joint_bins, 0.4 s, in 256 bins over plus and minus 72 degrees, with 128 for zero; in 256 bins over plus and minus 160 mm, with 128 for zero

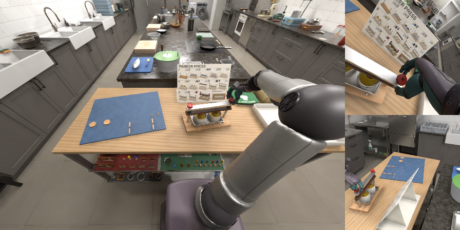R joints 47 25 21 85 17 43 -46, 572 -218 1039, -2 -1 -100, 99 12 -2, 43, tips 15 18 124, 24 75 126, 6 76 126, -10 40 66, -21 39 60. Torso joints 627. Base. Head 0 48. Camera 20 153 1511, 67 0 -74, 0 -100 0

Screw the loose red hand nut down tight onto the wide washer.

129 154 142 92 118 179 77 78 128 132 128 128 121 128 128 121 128 128 128 128 128 128 128 128 128 128 128 128 128
